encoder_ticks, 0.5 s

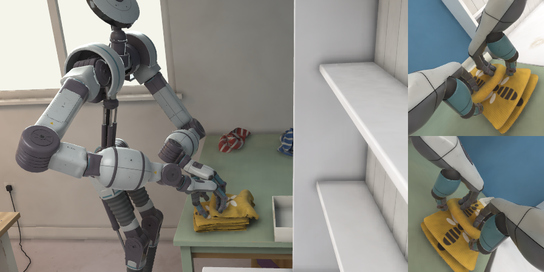R joints 19 76 -43 118 39 -20 20, 518 -337 850, 21 6 -98, 79 57 21, 37, tips 21 29 154, 30 87 155, 6 87 155. L joints 43 6 -79 106 -20 -93 67, 495 -232 854, 29 7 -96, -95 15 -28, 37, tips 21 -29 153, 30 -86 155, 6 -87 155. Torso joints 549. Base. Camera 907 -1690 1685, -26 90 -35, 96 26 -7
2265,2915,1559,3391,2489,1821,2276,37,21,29,154,30,87,155,6,87,155,2537,2115,1145,3253,1823,985,2814,37,21,-29,153,30,-86,155,6,-87,155,549,0,0,2048

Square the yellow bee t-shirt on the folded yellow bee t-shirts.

2266,2915,1559,3390,2490,1820,2276,19,22,39,154,30,76,155,6,78,155,2537,2115,1145,3253,1823,985,2814,20,22,-38,153,30,-78,155,6,-76,155,549,0,0,2048
